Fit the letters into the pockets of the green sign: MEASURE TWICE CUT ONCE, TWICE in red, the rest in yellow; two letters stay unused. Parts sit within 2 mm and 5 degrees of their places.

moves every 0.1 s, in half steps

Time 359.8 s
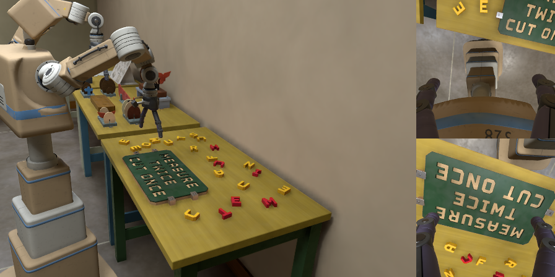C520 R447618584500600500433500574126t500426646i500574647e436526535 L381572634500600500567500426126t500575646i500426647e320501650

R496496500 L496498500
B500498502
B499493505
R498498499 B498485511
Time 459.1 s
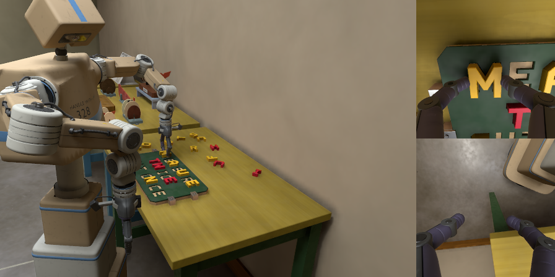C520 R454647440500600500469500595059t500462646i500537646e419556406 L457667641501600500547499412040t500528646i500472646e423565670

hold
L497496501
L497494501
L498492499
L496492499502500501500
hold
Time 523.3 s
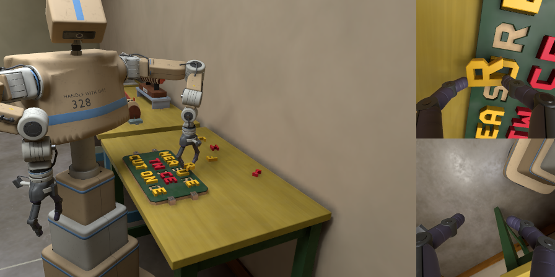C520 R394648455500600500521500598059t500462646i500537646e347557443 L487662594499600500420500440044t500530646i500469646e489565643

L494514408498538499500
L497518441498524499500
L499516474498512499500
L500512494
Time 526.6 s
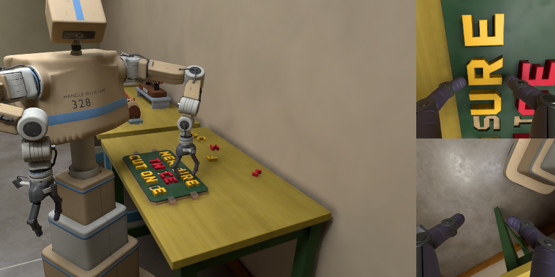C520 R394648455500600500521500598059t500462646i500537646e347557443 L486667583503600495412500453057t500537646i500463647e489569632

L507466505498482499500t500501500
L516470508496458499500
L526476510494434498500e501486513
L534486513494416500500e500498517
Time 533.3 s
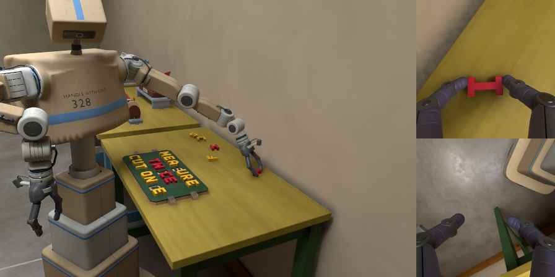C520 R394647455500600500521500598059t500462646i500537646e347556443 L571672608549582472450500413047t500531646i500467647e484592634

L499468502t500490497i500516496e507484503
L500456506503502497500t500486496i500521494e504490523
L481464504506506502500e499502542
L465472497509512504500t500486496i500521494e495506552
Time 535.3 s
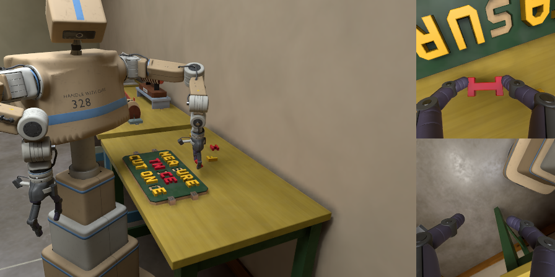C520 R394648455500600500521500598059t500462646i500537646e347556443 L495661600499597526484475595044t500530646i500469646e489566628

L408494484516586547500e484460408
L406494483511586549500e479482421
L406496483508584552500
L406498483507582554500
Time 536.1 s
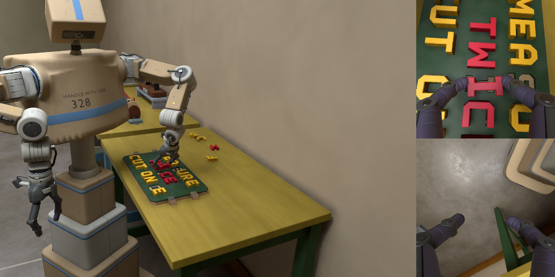C520 R394648454500600500521500598059t500462646i500537646e347556443 L460663595475583550586496550044t500530646i500469646e480566600

L479518498499516515500
L492514503
hold
hold
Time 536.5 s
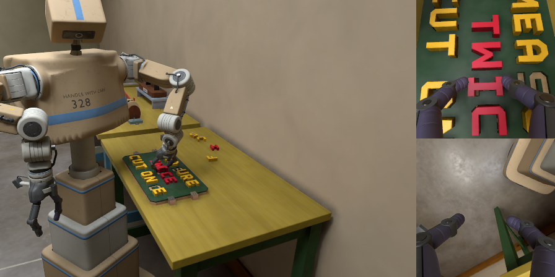C520 R394647455500600500521500598059t500462646i500537646e347556443 L458666595474582550588499547044t500530646i500469646e478569597

hold
L501500503498500499500
L502504505
L504508506498500499500
L502508505
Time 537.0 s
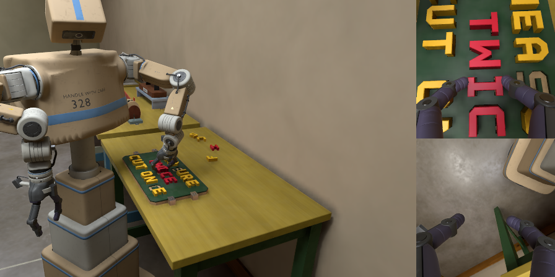C520 R394648454500600500521500598059t500462646i500537646e347556443 L459667595474583550588500547044t500530646i500469646e479569598

L500508504
L499508504
L499508502
hold
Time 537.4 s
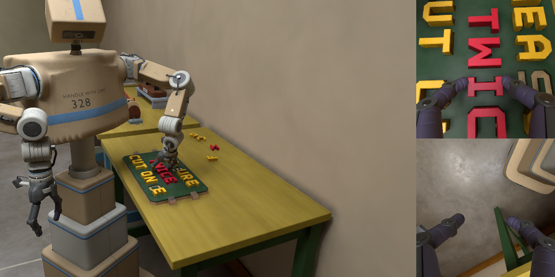C520 R394648454500600500521500598059t500462646i500537646e347556443 L459669595474583550588500547044t500530646i500469646e478571597

hold
Lt500490498i500515497
L499502502t500497499i500504499
Lt500501500i500499500
L499500502t500503500i500496500
L500492504t500505500i500494500
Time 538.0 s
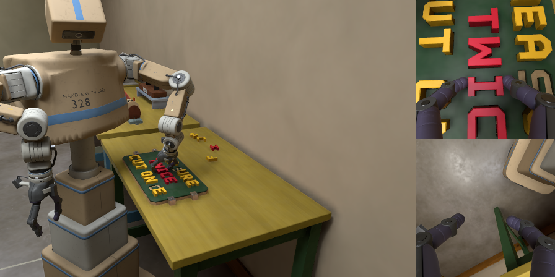C520 R394648454500600500521500598059t500462646i500537646e347556443 L459669595474583550588500547049t500533646i500467646e478571597

L500482504t500507500i500493501
L502472511499496497500t500505500i500496500
L503466527500492494500t500502500
L511468562499482487500
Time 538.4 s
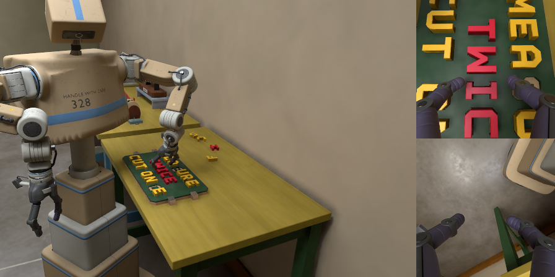C520 R394648454500600500521500598059t500462646i500537646e347556443 L459664599475584548587497550059t500538646i500462646e481567601

L521474596498470478500e547468601
L528486622498458471500e543470628
L529494633499454470500
L528496635496452471500
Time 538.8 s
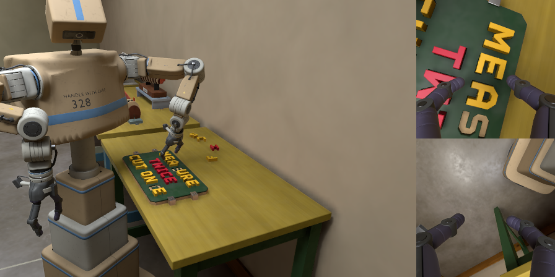C520 R394647455500600500521500598059t500462646i500537646e347556443 L466661624480590540565482573059t500538646i500462646e489561628

L530496635495450473500
L530498635495450473500e471502682
L531498638495450474500e443504684
L530496640495448474500e414512681
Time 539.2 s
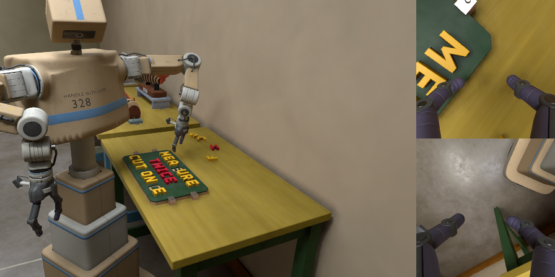C520 R394647455500600500521500598059t500462646i500537646e347556443 L473661651485595528530477593059t500538646i500462646e483560666

L528498635494448476500e387526660
L528498635493448478500
L529498637493448480500e376526607
L529498637493448480500e392508575
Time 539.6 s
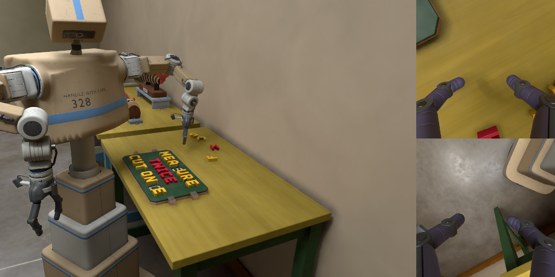C520 R394647455500600500521500598059t500462646i500537646e347556443 L479662679490598517489482598059t500538646i500462646e457566697

L530496640492448482500e415494549
L532494641491446484500e435496531
L533496639491446484500
L532504630490448486500
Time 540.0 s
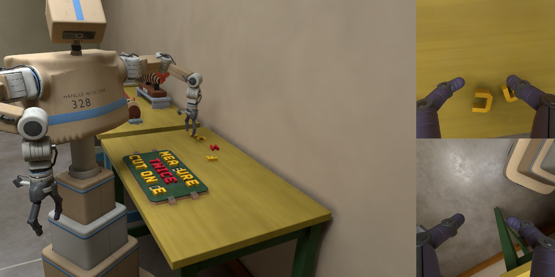C520 R394647455500600500521500598059t500462646i500537646e347557443 L485662708495600507451492587059t500538646i500462646e443565704

L528512624490450488500
L524518595491462490500
L516522564494476493500
L509518531500490496500
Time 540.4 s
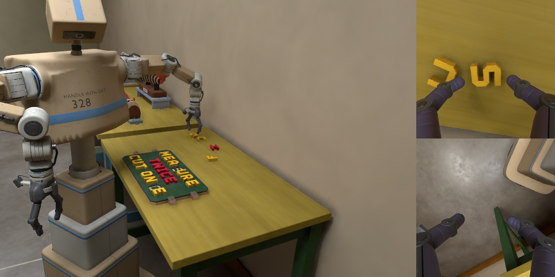C520 R394647455500600500521500598059t500462646i500537646e347557443 L489667725499600500431500572059t500538646i500462646e449566701

L503512510
L499506502501500498500
L498500499
hold
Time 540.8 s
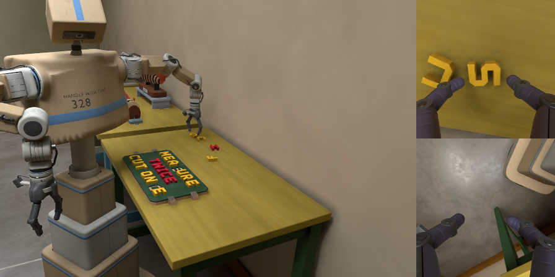C520 R394647455500600500521500598059t500462646i500537646e347557443 L490668726500600500431500572059t500538646i500462646e451567700

hold
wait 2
L499496497
L498496495
hold
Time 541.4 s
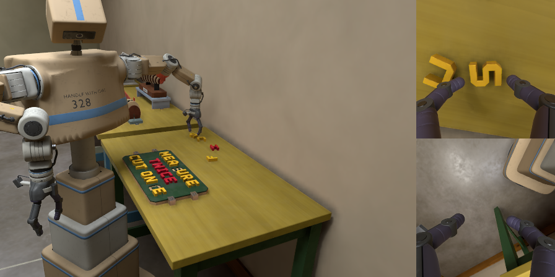C520 R394647455500600500521500598059t500462646i500537646e347557443 L490668725500600500431500572059t500538646i500462646e451567700

hold
hold
L496504500
L494512500
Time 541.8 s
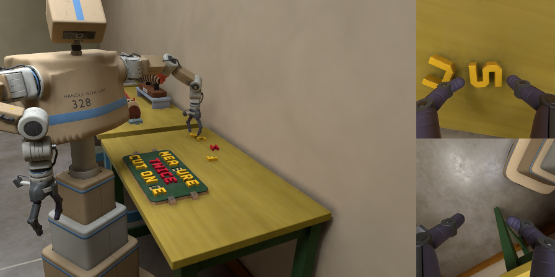C520 R394647455500600500521500598059t500462646i500537646e347557443 L490669725500600500431500572059t500538646i500462646e451567700

L494514498
L496510499
L496504499
hold
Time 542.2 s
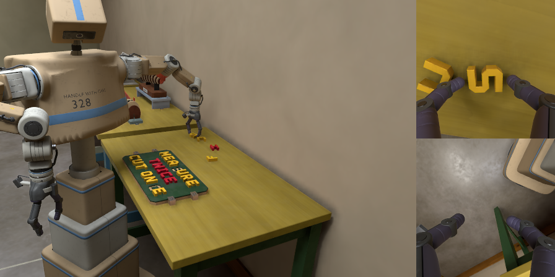C520 R394647455500600500521500598059t500462646i500537646e347557443 L489672725500600500431500572059t500538646i500462646e452567700

hold
hold
L498498499500498500500t500495500i500505500
L497500501e510492495
Lt500495500e508492495
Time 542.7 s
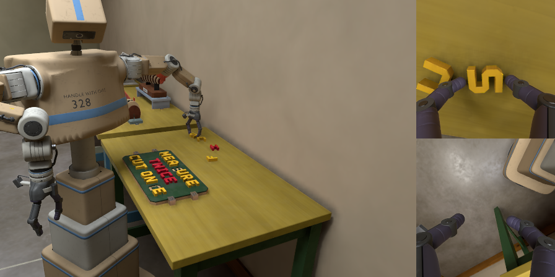C520 R394647455500600500521500598059t500462646i500537646e347557443 L489672725500600500430500572053t500534646i500465646e452567699

L498498499t500495500i500504500
Lt500495500i500504500
L498494499t500495500i500504500
L498486499i500506499
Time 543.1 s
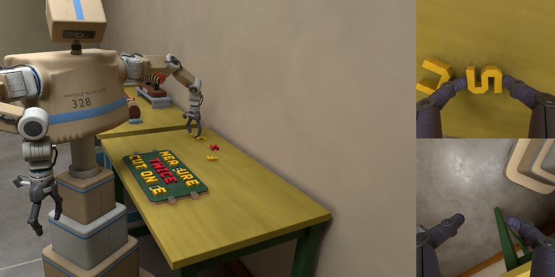C520 R394647455500600500521500598059t500462646i500537646e347556443 L490672725500600500430500572047t500530646i500467646e453566699

L497474497t500492498i500514497
L495460490500504500500t500488496i500521494
L492452476500510500500i500520495
L490456441500526500500t500486496i500521495
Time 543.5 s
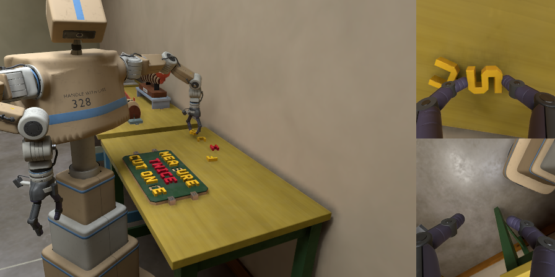C520 R394647455500600500521500598059t500462646i500537646e347556443 L489665723500600500433500574044t500530646i500469646e448564702

L487464405500542500500
L484478378500554500500
L483490365499560502500
L482498361499560502500
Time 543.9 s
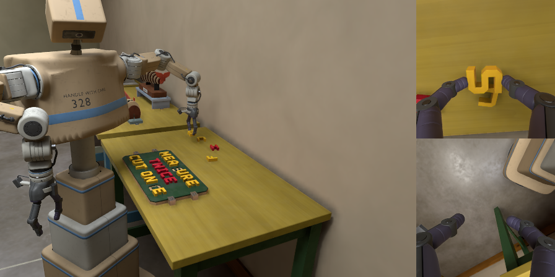C520 R394647455500600500521500598059t500462646i500537646e347556443 L487661700500600501463499593044t500530646i500469646e442561705

L481500358497560501500e528508489
L481498358497562501500e539514481
L481496360497562501500
L481496358497562501500
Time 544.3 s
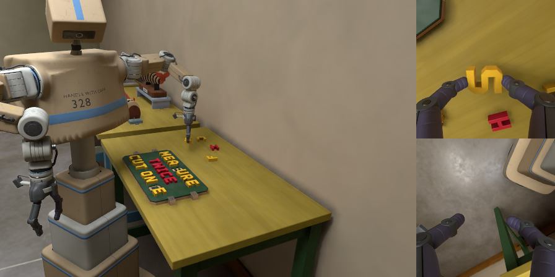C520 R394647455500600500521500598059t500462646i500537646e347556443 L483661671501600501507499600044t500530646i500469646e450563701

L481498360499562502500
L480498362499560502500
L481498360497560501500e601514410
L482498362498560499500
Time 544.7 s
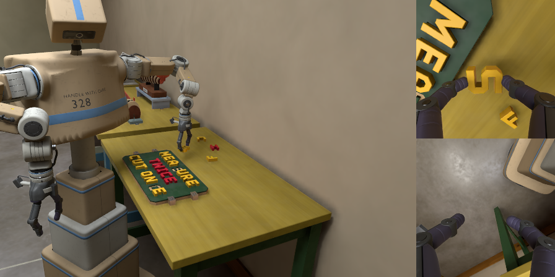C520 R394647455500600500521500598059t500462646i500537646e347557443 L480661641500600501549499587044t500530646i500469646e469567687

L484496361500562500500
L481502364499560502500
L483508376497556501500
L485516404498542499500
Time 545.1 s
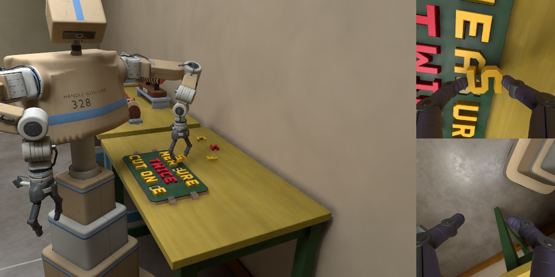C520 R394647455500600500521500598059t500462646i500537646e347557443 L477662613500600501581499558044t500530646i500469646e486570660

L489518438498528499500
L494516472498514499500
L498512493
L499506502500500500500
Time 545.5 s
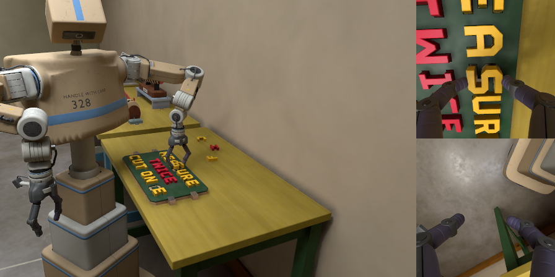C520 R394647455500600500521500598059t500462646i500537646e347557443 L476666604501600500588499547044t500530646i500469646e488573650

hold
L499498502
hold
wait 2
L499498504
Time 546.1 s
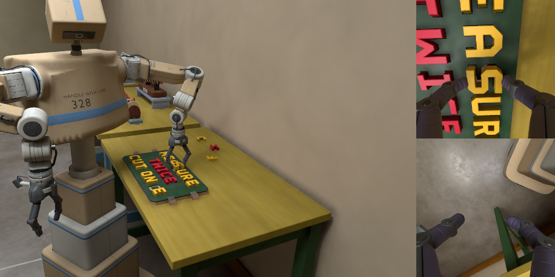C520 R394647455500600500521500598059t500462646i500537646e347557443 L476666604501600500588499547044t500530646i500469646e488573650

hold
L499498504
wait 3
L498500499
L498502499499500502500
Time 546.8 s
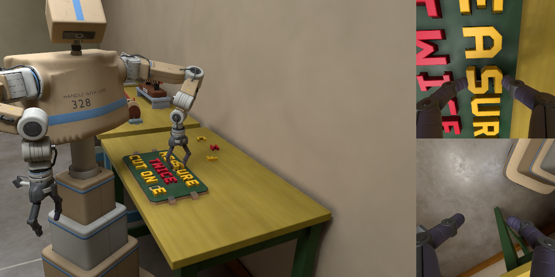C520 R394647455500600500521500598059t500462646i500537646e347557443 L476666605501600500588499547044t500530646i500469646e488573650

L498504499
L499506502
L499508502
L499508502
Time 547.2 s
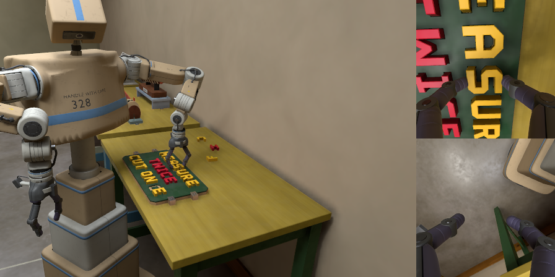C520 R394647455500600500521500598059t500462646i500537646e347557443 L476668604500600500588500547044t500530646i500469646e488574650

hold
hold
hold
L497500501t500493499i500511498
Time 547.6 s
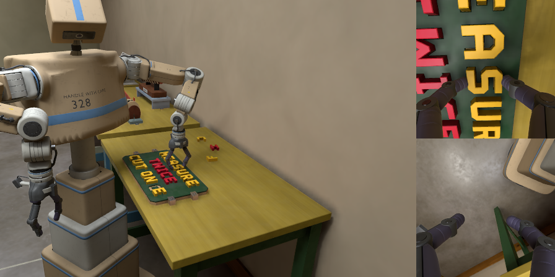C520 R394647455500600500521500598059t500462646i500537646e347557443 L476669604500600500588500547044t500530646i500469646e487575650

Lt500499500i500501500
Lt500502500i500498500
L499496502t500504500i500496500
L499490502t500506500i500494500
